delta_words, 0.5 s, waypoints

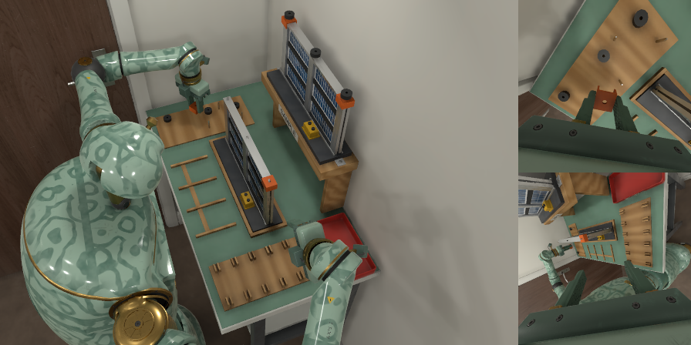R 89 934 542, -25 71 66, 26 70 -66, 69. L -203 1166 1188, 2 100 2, 75 0 -66, 32. Base. Camera 1259, 1 79 61, 100 -1 0

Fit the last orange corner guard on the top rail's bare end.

R right 0 L right 21 up 59 near 28 tipaway 1 cw 35 tipright 1 close 5 B500500500
